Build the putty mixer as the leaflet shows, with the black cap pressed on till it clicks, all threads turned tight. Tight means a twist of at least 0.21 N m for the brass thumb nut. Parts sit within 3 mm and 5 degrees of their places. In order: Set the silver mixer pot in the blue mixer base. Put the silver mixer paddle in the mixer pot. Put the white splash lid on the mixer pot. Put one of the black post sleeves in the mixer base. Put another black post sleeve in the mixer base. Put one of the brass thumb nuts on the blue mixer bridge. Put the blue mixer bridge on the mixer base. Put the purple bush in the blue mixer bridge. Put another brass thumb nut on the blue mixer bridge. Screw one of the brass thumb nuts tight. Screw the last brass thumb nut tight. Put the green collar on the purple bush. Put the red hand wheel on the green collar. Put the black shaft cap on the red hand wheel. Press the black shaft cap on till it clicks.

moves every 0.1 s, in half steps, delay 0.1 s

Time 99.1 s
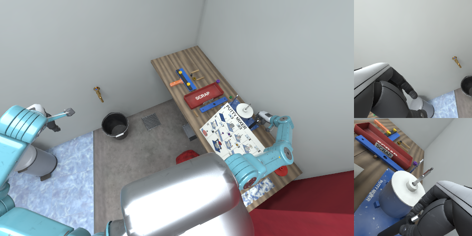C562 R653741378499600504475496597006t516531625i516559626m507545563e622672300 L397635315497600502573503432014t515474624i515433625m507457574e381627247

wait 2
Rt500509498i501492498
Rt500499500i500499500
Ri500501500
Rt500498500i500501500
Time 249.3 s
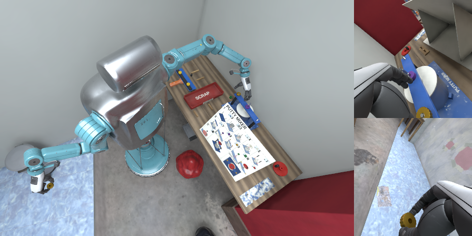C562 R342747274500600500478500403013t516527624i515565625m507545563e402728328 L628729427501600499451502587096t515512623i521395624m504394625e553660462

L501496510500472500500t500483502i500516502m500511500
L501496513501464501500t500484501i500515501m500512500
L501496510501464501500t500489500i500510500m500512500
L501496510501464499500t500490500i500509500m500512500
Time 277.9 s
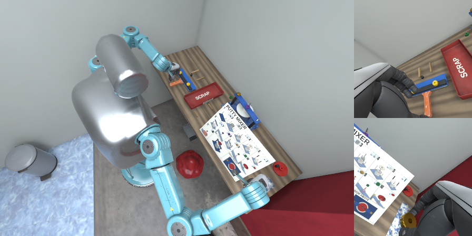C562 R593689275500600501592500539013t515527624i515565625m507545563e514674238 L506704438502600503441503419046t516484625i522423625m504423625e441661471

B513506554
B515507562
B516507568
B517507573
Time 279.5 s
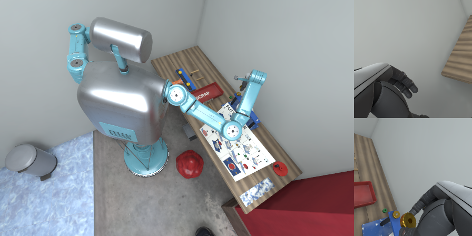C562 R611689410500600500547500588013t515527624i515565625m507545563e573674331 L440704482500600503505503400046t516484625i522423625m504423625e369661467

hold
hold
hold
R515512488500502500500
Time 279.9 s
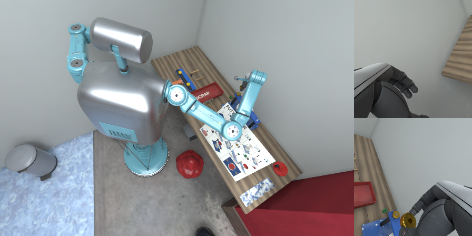C562 R611689410500600500547500588013t515527624i515565625m507545563e573674331 L441704482500600503505503400046t516484625i522423625m504423625e369661468

R532526476500506500500
R550542463500510500500
R560552455500510500500
R567556450500512500500
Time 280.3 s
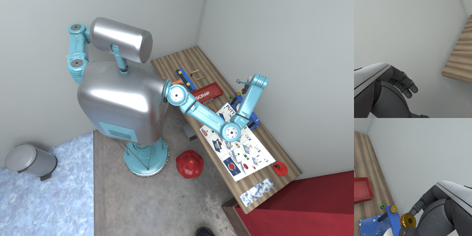C562 R617694406499600500550500586013t515527624i515565625m507545563e571676329 L441704482500600503505503400046t516484625i522423625m504423625e369661468

R570558447500512500500
R570558447499512498500e494506494
R570560447499512498500e499500498
R570560447499514498500
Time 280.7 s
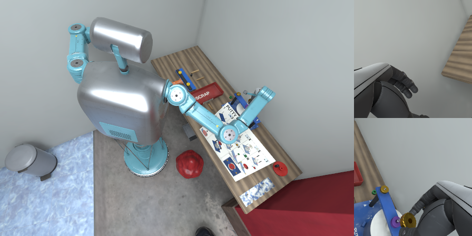C562 R631706395499600500557500582013t515527624i515565625m507545563e569679328 L441704482500600503505503400046t516484625i522423625m504423625e369660468

R571560449499514498500
R568558452499512498500
R559556457500510500500
R543548467500508500500
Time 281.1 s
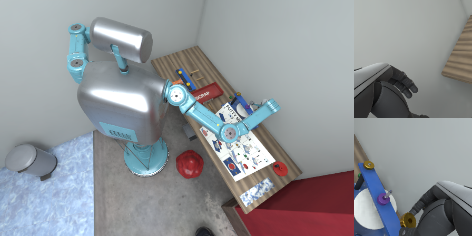C562 R646719384500600500564500576013t515527624i515565625m507545563e570679330 L441704482500600503505503400046t516484625i522423625m504423625e369661468

R529538479
R514522491499502498500
hold
hold
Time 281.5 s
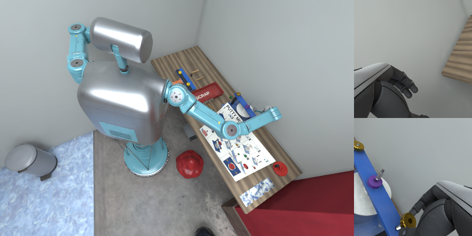C562 R652727379499600500567500574013t515527624i515565625m507545563e572680334 L441704482500600503505503400046t516484625i522423625m504423625e369660468

R500498500
hold
R502502499
R502506499
R502510499
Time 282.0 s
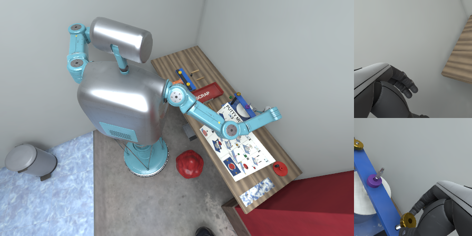C562 R653727379500600500567500574013t515527624i515565625m507545563e572680334 L441704482500600503505503400046t516484625i522423625m504423625e369660468

R500510500
R500512500
R500512500
R500512500
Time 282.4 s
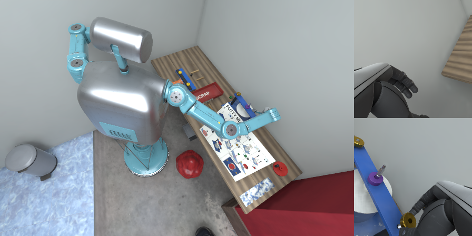C562 R653729379500600500567500574013t515527624i515565625m507545563e572681334 L441704482500600503505503400046t516484625i522423625m504423625e369660468

R500512500
R500512500
R500510500
R500510500
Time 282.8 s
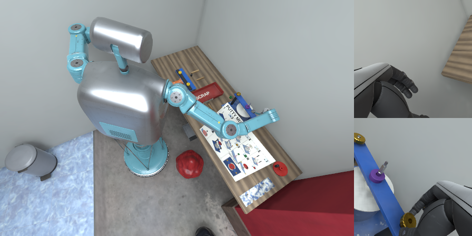C562 R653732379500600500567500574013t515527624i515565625m507545563e572682335 L441704482500600503505503400046t516484625i522423625m504423625e369660468

R500512500
R500510500
hold
R500500500
R499500498
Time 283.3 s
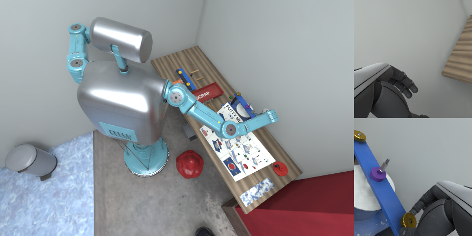C562 R653734379500600500567500574013t515527624i515565625m507545563e572682335 L440704482500600503505503400046t516484625i522423625m504423625e369660468

hold
hold
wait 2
R499500498500532500500
R499500498500564500500
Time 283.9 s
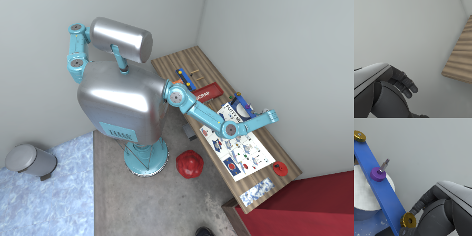C562 R653733379500600500569500572013t515527624i515565625m507545563e572682335 L441704482500600503505503400046t516484625i522423625m504423625e369660468

R499500496500580500500
R501500497500582500500
R501500497500584500500
R499500498500582500500
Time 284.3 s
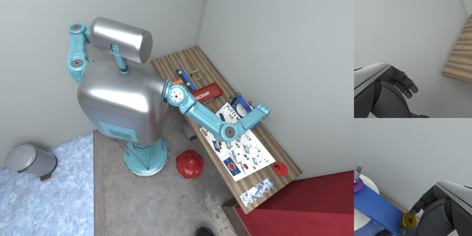C562 R653733379500600500597500525012t515528624i515565625m507545563e569683331 L441704482500600503505503400046t516484625i522423625m504423625e369660468

R499500498500582500500
R499500498500582500500
R499500498500582500500
R499500498498576501500e530476555
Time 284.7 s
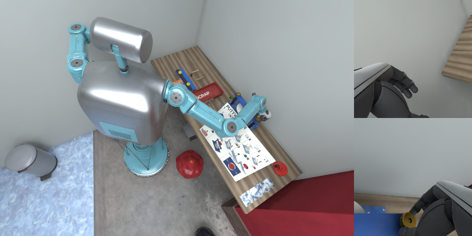C562 R653734379500600501595500468012t516528624i515565625m507545563e573683337 L441704482500600503505503400046t516484625i522423625m504423625e369660468

R499500496498550501500
hold
hold
R499500498
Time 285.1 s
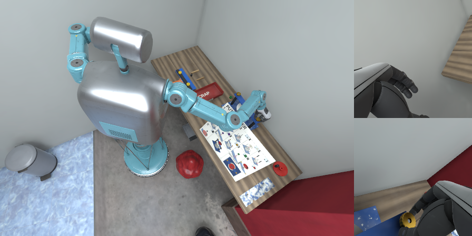C562 R653734379500600500581500442013t516527624i516565625m507545563e577679345 L441704482500600503505503400046t516484625i522423625m504423625e369660468

hold
R500500500500500500500
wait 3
Rt501509498i501492498
Rt500502500i500499500
Rt500499500i500501500
Rt500499500i500502500
Rt500499500i500502500
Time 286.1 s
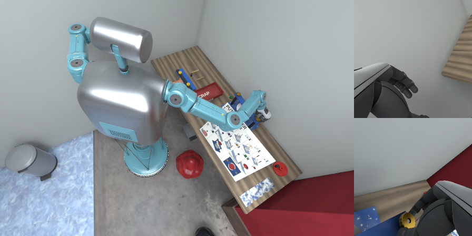C562 R652733378500600500581500441015t516525624i515566625m507545563e577679345 L441704482500600503505503400046t516484625i522423625m504423625e369660468

Rt500498500i500503500
Rt499493500i500508500m500499503
R500500500t499490500i500510500m500499507
Rt499493500m500498508
Rm499499507
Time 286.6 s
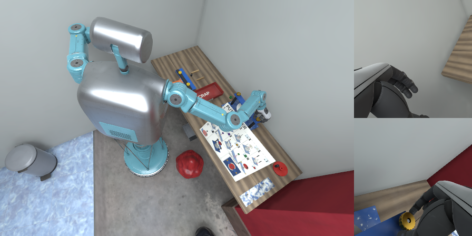C562 R652734378500600500581500442024t516519624i515573625m507544566e577679345 L441704482500600503505503400046t516484625i522423625m504423625e369660468

Rm499500505
hold
hold
hold
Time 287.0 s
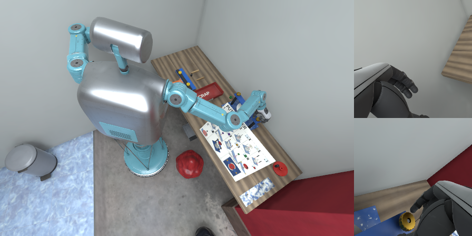C562 R652734379500600500581500442030t515516624i515577625m506543574e577679345 L441704482500600503505503400046t516484625i522423625m504423625e369660468

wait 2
R492502507
R483504512
R477504506502498499500
R475502496
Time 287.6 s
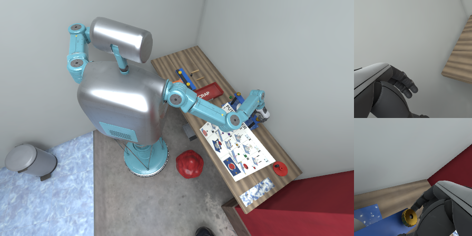C562 R650734380500600500581500442030t515516624i515577625m506543574e577680344 L441704482500600503505503400046t516484625i522423625m504423625e369660468

R474502492
R474500499
R477498506i500497500
R479500514
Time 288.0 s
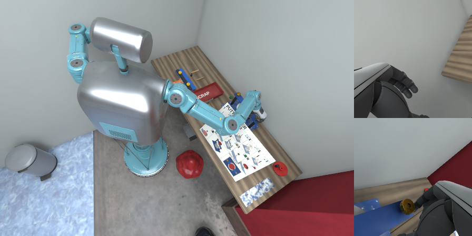C562 R645734379500600501582500442031t515516624i515580625m506543574e574683340 L441704482500600503505503400046t516484625i522423625m504423625e369660468

R484500521i500496500
R490500525i501495500
R499500528i501494500
R507500531i502494500
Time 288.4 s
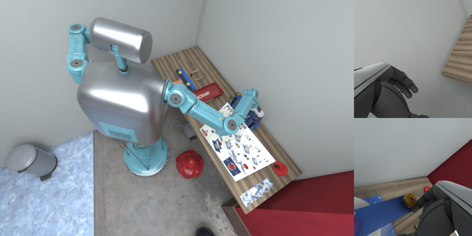C562 R642734382500600500581500442031t515516624i513580625m506543574e574684340 L440704482500600503505503400046t516484625i522423625m504423625e369660468

R516500532i503494500
R527500528
R532504512i502503500e516478522
R530504500i501506500
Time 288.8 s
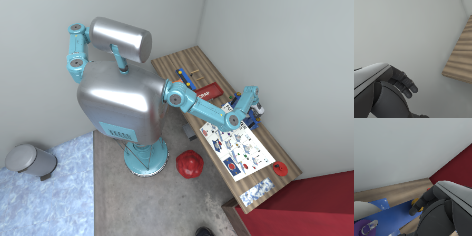C562 R645734388501600501581500442026t515516624i516569625m506543574e576682345 L440704482500600503505503400046t516484625i522423625m504423625e369660468

R526502491i500508501
R522502484i499511501
R517502477i498512501
R511502473i498511500
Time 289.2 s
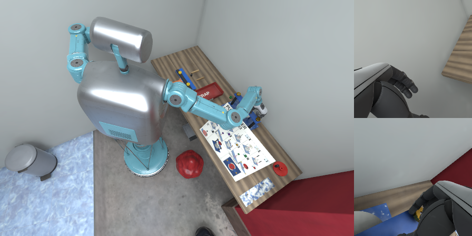C562 R649734387500600501582500443027t515516624i517573625m506543574e578679347 L441704482500600503505503400046t516484625i522423625m504423625e369660468

R503502467498502501500i498509500
R493502469i497505500
R487502477i498500500
R484500485i500496500
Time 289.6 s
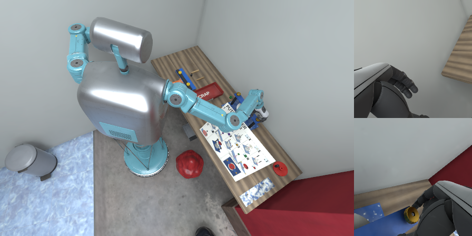C562 R649734381500600501582500442033t515516624i515584625m506543574e576680344 L441704482500600503505503400046t516484625i522423625m504423625e369660468

R480500490i501495500
R478500497i501495500
R479500506
R479500512i500496500
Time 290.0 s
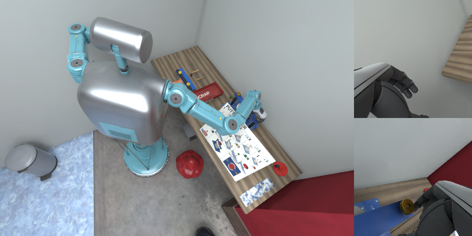C562 R645734379500600500582500442032t515516624i515581625m506543574e574683340 L441704482500600503505503400046t516484625i522423625m504423625e369660468

R484500521i500496500
R492500524
R499498528i501496500
R507498531i502495500
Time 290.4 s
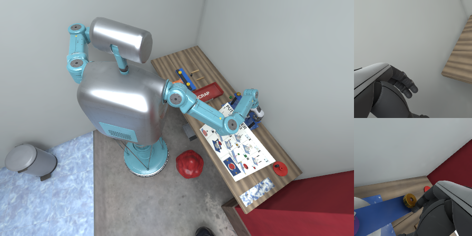C562 R642734382500600500581500441031t515515624i513580625m506543574e574683340 L440704482500600503505503400046t516484625i522423625m504423625e369660468

R516500532i503496500e517480524
R527500527
R529504511i502504501
R530504500i501507501
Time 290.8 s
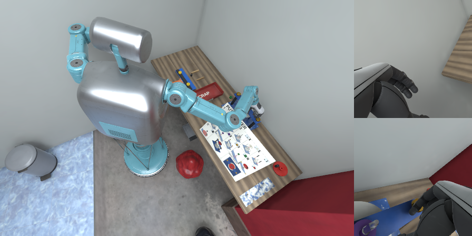C562 R644734388500600500581500442026t515516624i516570625m506543574e576680345 L440704482500600503505503400046t516484625i522423625m504423625e369661468

R526502491i500509501
R524502483i499510501
R517502477i499511501
R511502473i498510500
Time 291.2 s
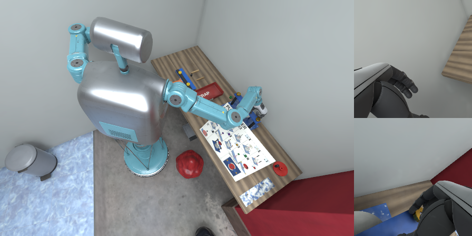C562 R649734387500600501582500443028t515516624i517574626m506543574e578679347 L441704482500600503505503400046t516484625i522423625m504423625e369661468

R502502470
R496502472
R496500482i498499500
Ri499496500
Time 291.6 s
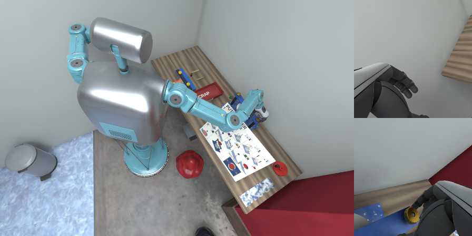C562 R650734381500600500582500442032t515516624i515583625m506543574e577680344 L441704482500600503505503400046t516484625i522423625m504423625e370661468

Ri500495500
hold
Ri501496500
R495500498
R487500494i500496500
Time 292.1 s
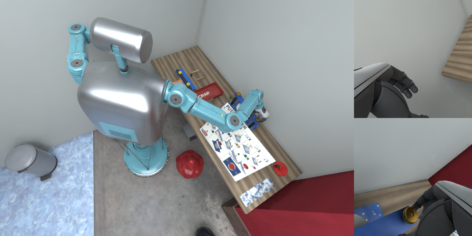C562 R650734381500600500582500442031t515516624i515580626m506543574e576680344 L441704482500600503505503400046t516484625i522423625m504423625e369661468

R480500490i500495500
R476500494
R475500503i501495499
R478500510
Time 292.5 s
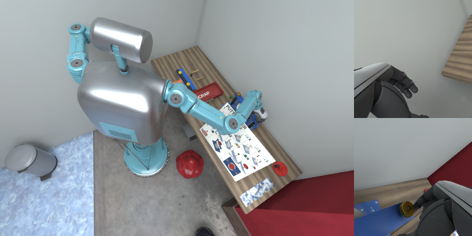C562 R646734379500600500582500442031t515515624i515580626m506543574e574682341 L441704482500600503505503400046t516484625i522423625m504423625e369661468

R483500517i501495499
R487500524e506490506
R495498527e511486513
R503498531i501497500
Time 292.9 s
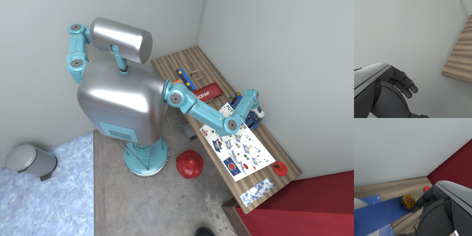C562 R642734381500600500581500442030t515516624i514577625m506543574e574683340 L441704482500600503505503400046t516484625i522423625m504423625e369661468

R513500531
R522500526i502501501
R526502514i502505501
R527504505i501507502
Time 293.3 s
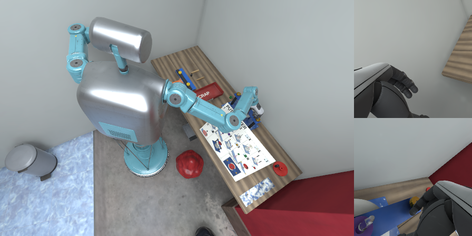C562 R643734387500600500581500442026t515516624i515570624m506543574e576680344 L440704482500600503505503400046t516484625i522423625m504423625e369661468

R526502497i500509502
R525502487i499510501
R522502479i499511500
R516502473i498511500
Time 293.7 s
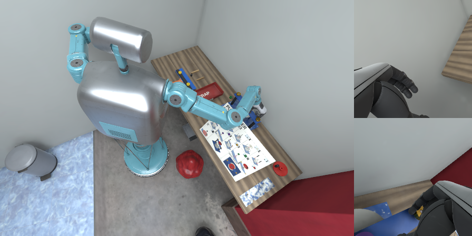C562 R648734387500600501582500443027t515516624i517572626m506543574e578678347 L440704482500600503505503400046t516484625i522423625m504423625e369661468

R506502470
R497502469i498506500
R491502476i498501500
R485500482i499496500
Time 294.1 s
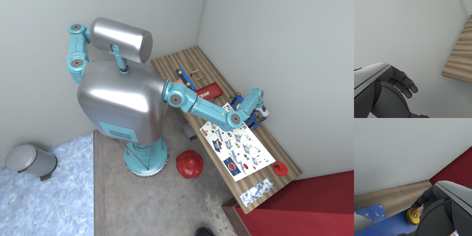C562 R650734382500600501582500442033t515516624i515583626m506543574e577679345 L441704482500600503505503400046t516484625i522423625m504423625e369661468

R481500488i500494500
R478500493
R477500502
R477500508i501497499
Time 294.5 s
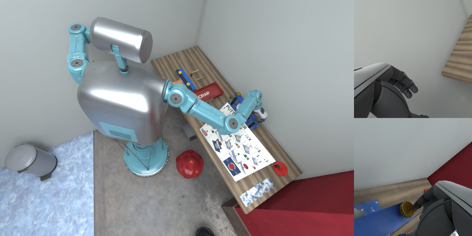C562 R646734379500600500582500442031t515516624i515580626m506543574e574682340 L441704482500600503505503400046t516484625i522423625m504423625e369661468

R483500517i501496499
R488500521e506492506
R495498527
R503498531i502495500
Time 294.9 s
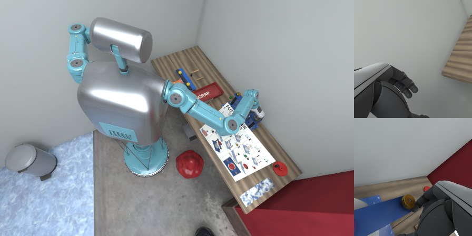C562 R642734381500600500581500442031t515516624i514580625m506543574e574683340 L441704482500600503505503400046t516484625i522423625m504423625e369661468

R512498532
R522500530
R528502518
R529504504i501505501
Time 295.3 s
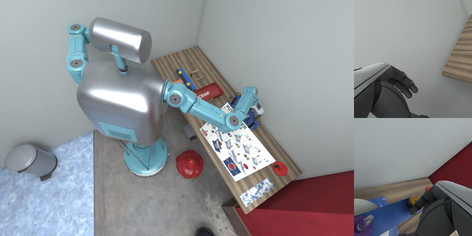C562 R643734387500600500581500442027t515516624i515571624m506543574e576680344 L440704482500600503505503400046t516484625i522423625m504423625e369661468

R528502494i500507501
R525502487i500509502
R520502480i499511502
R516502473i498511501
